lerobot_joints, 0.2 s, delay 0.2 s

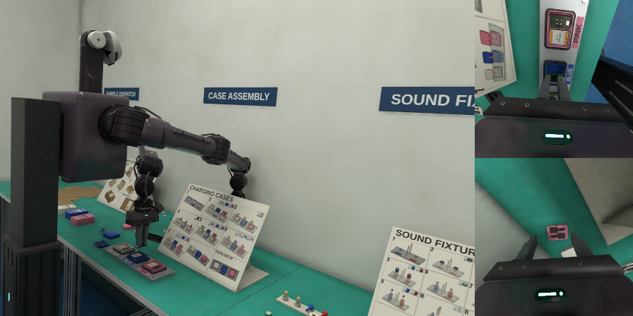R joints 78 17 -97 42 -74 0 57, 617 -198 79, 0 0 -100, -85 52 0, 68. L joints 82 -13 -114 105 -70 -13 118, 217 -92 80, 0 0 -100, -100 0 0, 13. Torso joints 786. Base. Camera -441 -1076 550, 76 64 -12, 65 -75 8
{"right_j1.pos": 78.0, "right_j2.pos": 17.2, "right_j3.pos": -97.5, "right_j4.pos": 41.7, "right_j5.pos": -74.2, "right_j6.pos": 0.3, "right_j7.pos": 56.7, "right_grip.pos": 62, "left_j1.pos": 82.2, "left_j2.pos": -13.2, "left_j3.pos": -113.8, "left_j4.pos": 105.2, "left_j5.pos": -70.4, "left_j6.pos": -13.3, "left_j7.pos": 118.0, "left_grip.pos": 12, "t1.pos": 785.8, "forward.pos": 0.0, "left.pos": 0.0, "turn_left.pos": 0.0}

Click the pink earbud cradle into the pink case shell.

{"right_j1.pos": 76.7, "right_j2.pos": 12.1, "right_j3.pos": -98.3, "right_j4.pos": 35.4, "right_j5.pos": -72.9, "right_j6.pos": 1.1, "right_j7.pos": 55.8, "right_grip.pos": 62, "left_j1.pos": 82.2, "left_j2.pos": -13.3, "left_j3.pos": -113.8, "left_j4.pos": 105.2, "left_j5.pos": -70.4, "left_j6.pos": -13.3, "left_j7.pos": 118.0, "left_grip.pos": 10, "t1.pos": 785.5, "forward.pos": -0.1, "left.pos": 0.0, "turn_left.pos": 0.0}
